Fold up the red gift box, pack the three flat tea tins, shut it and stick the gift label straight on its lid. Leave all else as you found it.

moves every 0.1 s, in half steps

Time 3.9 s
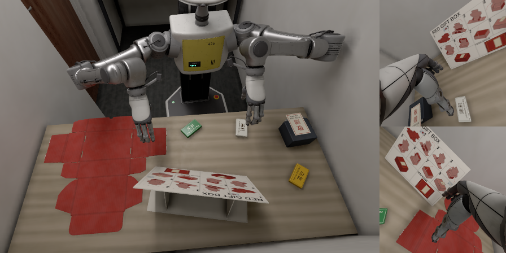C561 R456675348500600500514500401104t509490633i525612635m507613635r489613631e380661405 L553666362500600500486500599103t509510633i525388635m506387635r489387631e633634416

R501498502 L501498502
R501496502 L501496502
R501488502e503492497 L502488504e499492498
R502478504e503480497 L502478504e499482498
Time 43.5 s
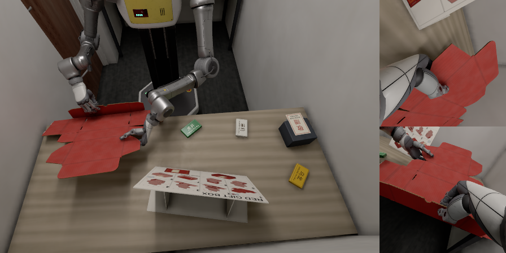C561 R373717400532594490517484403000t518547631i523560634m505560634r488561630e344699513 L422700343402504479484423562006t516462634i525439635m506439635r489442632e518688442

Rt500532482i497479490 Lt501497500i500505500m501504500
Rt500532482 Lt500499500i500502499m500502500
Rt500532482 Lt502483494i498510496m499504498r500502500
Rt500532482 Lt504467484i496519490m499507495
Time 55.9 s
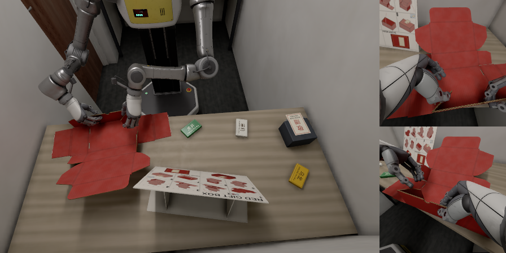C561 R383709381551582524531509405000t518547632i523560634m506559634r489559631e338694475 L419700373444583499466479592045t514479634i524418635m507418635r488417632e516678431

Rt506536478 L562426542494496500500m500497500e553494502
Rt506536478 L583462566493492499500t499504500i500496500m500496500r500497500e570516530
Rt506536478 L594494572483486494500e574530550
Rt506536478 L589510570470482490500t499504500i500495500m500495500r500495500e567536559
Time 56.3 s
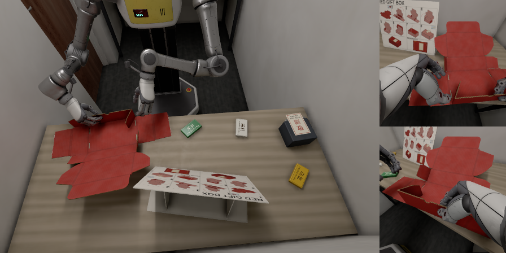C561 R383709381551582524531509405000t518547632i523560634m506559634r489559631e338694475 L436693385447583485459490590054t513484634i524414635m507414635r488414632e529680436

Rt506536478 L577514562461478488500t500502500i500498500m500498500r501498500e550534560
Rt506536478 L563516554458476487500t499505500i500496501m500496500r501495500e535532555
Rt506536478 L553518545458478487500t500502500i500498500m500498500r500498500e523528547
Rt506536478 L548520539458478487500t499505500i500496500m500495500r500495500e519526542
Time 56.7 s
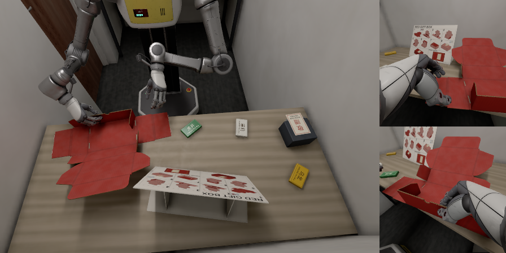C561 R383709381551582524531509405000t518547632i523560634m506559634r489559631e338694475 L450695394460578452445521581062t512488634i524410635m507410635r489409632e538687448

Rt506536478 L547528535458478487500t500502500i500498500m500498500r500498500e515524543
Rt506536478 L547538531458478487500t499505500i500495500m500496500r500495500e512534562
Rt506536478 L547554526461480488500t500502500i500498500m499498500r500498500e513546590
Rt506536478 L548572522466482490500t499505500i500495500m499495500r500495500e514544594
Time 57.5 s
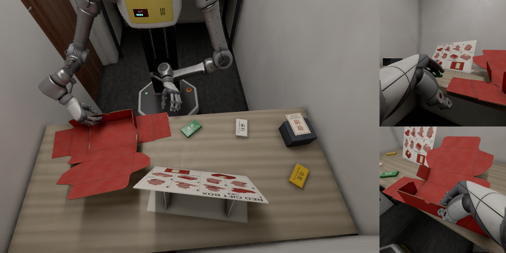C561 R383709381551582524531509405000t518547632i524560634m506559634r489559631e338694475 L467719399481555419435555553081t511498634i525400635m507400635r489399632e543698471

Rt506536478
Rt506536478
Rt506536478i496478489
Rt506536478 L504500488
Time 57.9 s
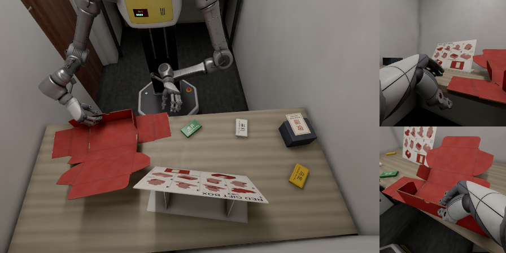C561 R383709381551582524530509405000t518547632i525560634m506559634r489559631e338694475 L467720399481555419435555553082t511498634i525400635m507400635r489399632e543698471

Rt506536478 L506500467
Rt506536478 L509498453
Rt506536478 L510498451
Rt506536478 L513482452509508516500e528476473
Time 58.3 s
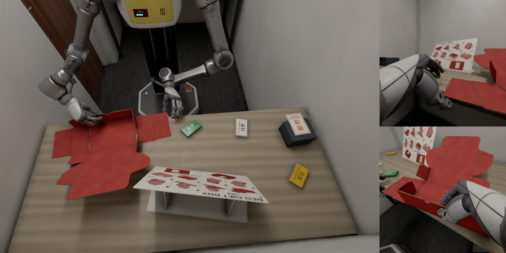C561 R382709381551582524530509405000t518547632i526560634m506559634r489559631e338694475 L468719389480556420435554554082t511498634i525400635m507400635r489399632e543696468

Rt507536478 L515454453525524546500e575452478
Rt507536478 L510440455535532566500t500501500i500499500m500499500r500499500
Rt507536478m500492496 L496454458538528567500e561468512
L487470458537524560500t500499500i500499500e525498529
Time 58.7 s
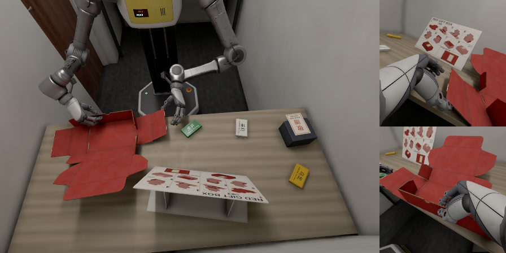C561 R383709381551582524530509405000t518546632i526560634m506559634r489558631e338694475 L467710380441555442434508575085t510501634i525400635m507399635r489398632e557687466

L485478457534522557500e506510530
L479480453533518556500t500501500i500497500m500497500r500497500e502498499
L470482452536510550500e493488466
L464486450537506543500e478494457
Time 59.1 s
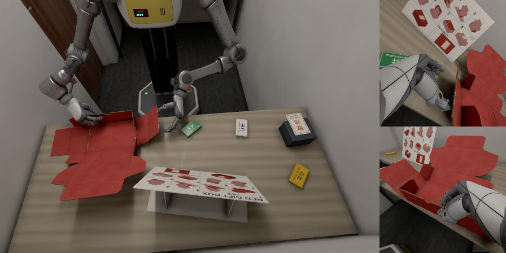C561 R383709381551582524530509405000t518546632i526560634m506560634r489558631e338694475 L461706371416539462448465578088t510502634i525397635m507397635r489396632e558687466

L460488449536506541500e474492452
Ri495477488 L448490437534508536500t500503500i500497500m500497500r500498500e471474428
L432494413532512526500e456450393
L419504401522522523500t499504500i500497500m500497500r500497500e447436381
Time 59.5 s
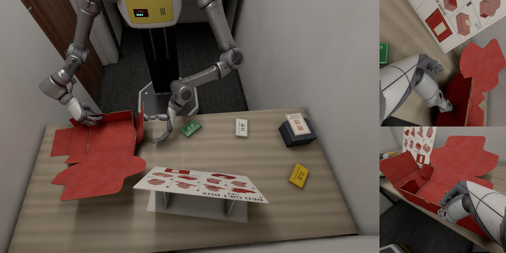C561 R383709381551583524530509405000t518546632i524560634m506560634r489558631e338694475 L448704356406524478467437570095t510505634i525394635m507394635r489394632e551682451

L415514407510534530500t499505499i500496500m500495500r500495500e450416378
L431512431500536532500t499504499e463394381
L458504461493528526500e473382397
L474502485492522518500e467374408
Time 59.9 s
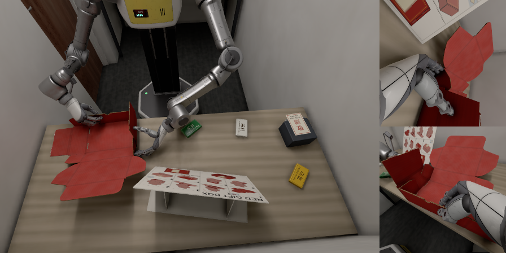C561 R383709381551582524530509405000t518546632i524560634m506560634r489558631e338694475 L435705344400502501499433574103t509511632i525390635m507390635r489389632e543661427

L480502498493516514500t500498501i500501500m500501500r500501500e459402430
L479496513490504506500e487510499
L483494528486494503500t500497501
Rt504535479i497479490m499490496r500496498 L495492535486490502500i499503501r500499500
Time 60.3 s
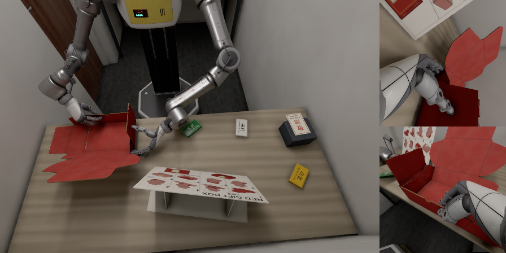C561 R382709381551582524530509405000t518546632i524560634m506559633r489557630e338694475 L432704346400496502504440580102t509508634i525389635m507390635r489390632e541662426

Rt504535479 L499490535484486502500t500498500m499501500r500500499
Rt504535479 L498488538484486502500t500499500r500499500
Rt504535479r500497499 L495490536486488502500t500497500i500504500r500503500
Rt504535479 L495492530488492498500t500491502i500504501m500504501r500506500
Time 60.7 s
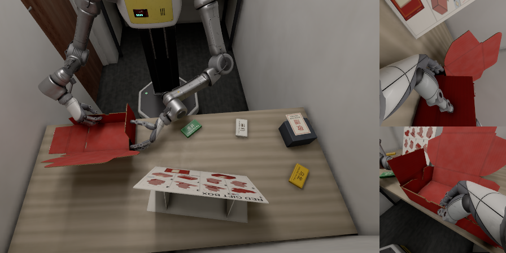C561 R382709381552582524530509405000t518546632i522560634m505559634r489557630e338694475 L432701353400496494497448586096t510504634i524394636m506390635r489391631e537685446

Rt504535479 L491494525491494495500t500490502i500504501m500504501
Rt504535479 L486496525494492491500t500490501i500504500m500504500r500502500
Rt504535479 L480498521496484484500t499492500i500504500m500503500r500503501
Rt504535479 L477500513497472476500t499494500i500503500m500504500
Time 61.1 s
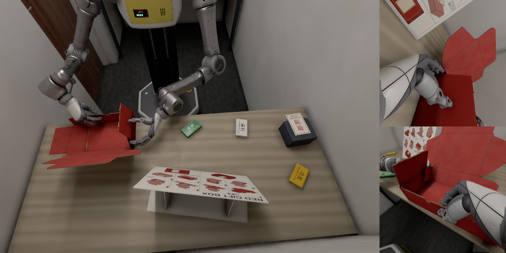C561 R382709381551582524530509405000t518546632i522560634m505559633r489557630e338694475 L430701356401503488488452587084t511496635i524399636m506392635r489390631e529695455

Rt504535479 L475502508491468467500t499492500i500504500m500506500
Rt504535479 L474506506482468462500t499491500i500504500m500507500r500503501
Rt504534479 L479510506480476461500t499490500i500504500r500502500
Rt504534479 L485512506480486463500t499489500i500506501m500508501e460506512
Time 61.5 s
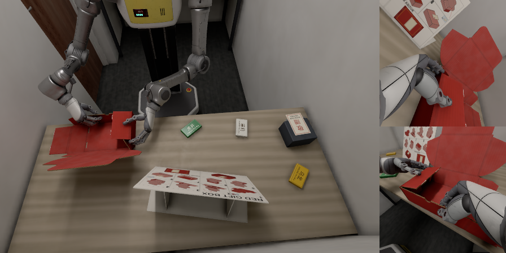C561 R382709381551582524530509405000t518546632i522560634m505559634r489557630e338694475 L426701356410526466459470586078t511492635i525401636m506394635r489394632e509703466

Rt503534479m501491495 L498516505496474469500t499488499i500507500m500508500e478500498
Rt503534479 L514526503514442481500t500487499i499508500m500509500r500502500e454500499
Rt503534479 L516528502518440491500t500490499i499502499e448502504
R503510503503500501500t503534480 L507526497508464493500t500485499i500503499m500504500e467500503
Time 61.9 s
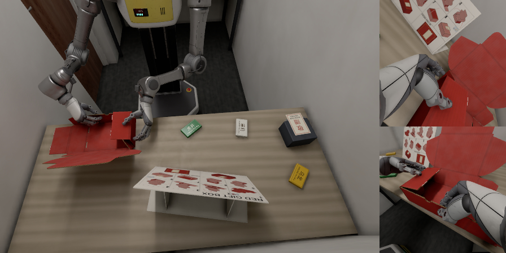C561 R382709381551582524530509405000t518547632i522560634m507559633r489557630e338694474 L428702357425537446434468568074t511496634i524408636m506403635r489396632e504702464

Rt503534480m499490495 L503522492t500501499i501493499m500499500r500504500e483500500
Rt503534480 Lt500501500
Rt503534479 Lt500497500i500496500m500500501r500506500
Rt503534479 L497518503507488486500i500501500m500502500e487494488
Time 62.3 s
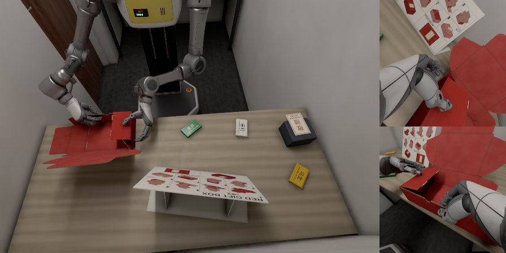C561 R382709381551583524530509405000t518546632i522560634m506559633r489557630e338694474 L429703356426537444433467567081t510499633i525402635m506402635r489401632e502702464

Rt503534479 L494516511525478477500t501496501i500501500m500501500r500499500e473478461
Rt503534479 L493516516536470472500t501495501i500503500m500503500r500501500e461466440
Rt503534479 L492516518542466470500i500501500m500501500r500505500e451456433
Rt503534480 L488516518539476469500t501484500i500507500m500504500r500507500e456452434
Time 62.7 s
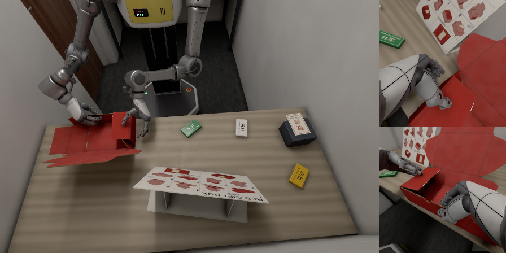C561 R382709381551583524530509405000t518546632i522560634m506559633r489557630e338694474 L429703359443562447418462543071t511493634i525405635m506405635r489405632e497696453

Rt503534480 L484516515533490469500t502468497i499517499m500509499r500506500e468452437
Rt503534479 L484518515531498470500t502466495i499519499m500511499e476452441
Rt503534479 L490522517533496469500t503461491i499521497m500514498r500504500e477448443
Rt503534480 L493532516536488466500t499506501i501493501m500500501e465440441
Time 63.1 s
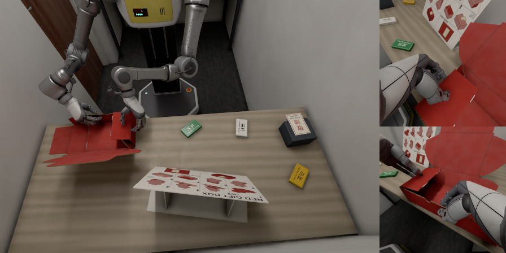C561 R382709381551583524530509405000t518547632i522560634m506559633r489557630e338694475 L425701363454580462412465533034t515473632i524425634m506419634r489411632e491685440

Rt503534480 L496542512537480459500t498508502i501491501m500499501r500506500e449432443
R502500499500500500500t502534480 L501502497497502503500t498511503m500500501r500507500e502506506
Rt502534480 L499502498500500500500t498510503i500501500e500500500
Rt502534480 Lt498510502
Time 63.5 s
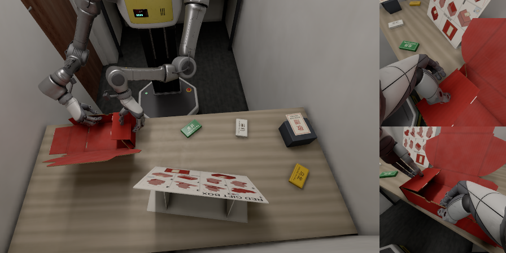C561 R382709381551583524530509405000t518546632i522560634m506559633r489557630e338694475 L424701362460586468409467525048t513482634i525417635m506419635r489418632e489679435

Rt502534479i499480490 Lt499505501
Rt502535480
Rt502534479 Lt500501501
Rt502534479
Rt502534479i500479490 Lt500499500
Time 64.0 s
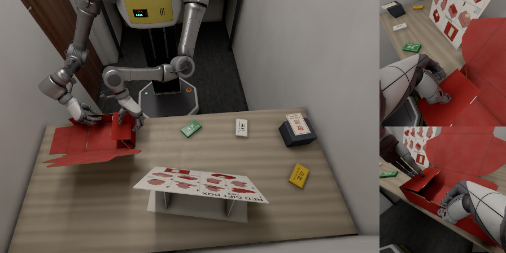C561 R382709381551583524530509405000t518546632i522560634m506559633r489557630e338694475 L424701363462587468408469524048t513484635i525419635m506419635r489418632e487677433

Rt502534479 Lt500500499i500499500m500499500r500499500
Rt502534479i500479490 L506504498497506499500t500503499i500496500m500496500r500496500e517496493
Rt502534480 L508506493494514502500t500500499i500499500m500499500r500499500e538492482
Rt502534480 L511506489493518503500t499503500i500497500m500496500r500496500e545494484
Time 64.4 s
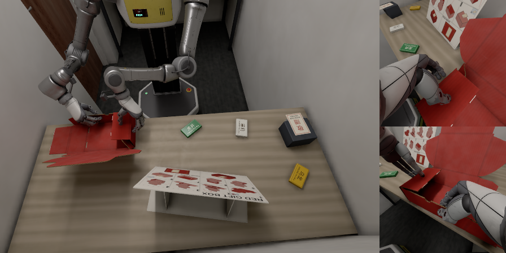C561 R382709381551583524530509405000t518546632i523560634m506559633r489557630e338694475 L424701362459586468410468530053t513485634i525416635m506416635r489416632e491676431

Rt502534480i498480491 L511504489493518503500t500501500m500498500r500498500
Rt502534480 L510504487487516505500t500503500i500495500m500495500r500494500
Rt502534480i496482492 L510504487482514509500t500500499i500497500m500498500r500498500
R503500501t502535479i492485493 L512506487479510511500t500503499i500495500m500495500r500495500
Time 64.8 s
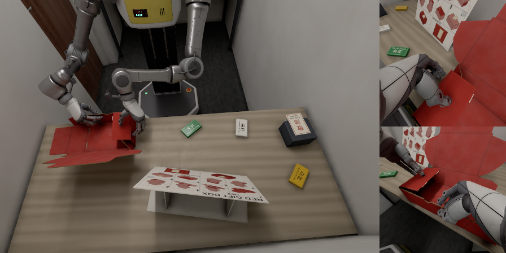C561 R382709381551583524529509405000t518545632i529559634m506558633r489556630e338694475 L425701359451581467416467543062t512490634i525412635m506412635r489411632e499677431

Rt502536479 L514506486476508510500t500500499i500498500m500498500r500498500
Rt502535479i495481491 L513506488475506512500t500502500i500495500m500495500r500495500
Rt502535480 L514506488476506514500t500499501i500498500m500498500r500498500
Rt502534479i497480490 L514506488476506514500t500502501i500496500m500495500r500496500e541516516
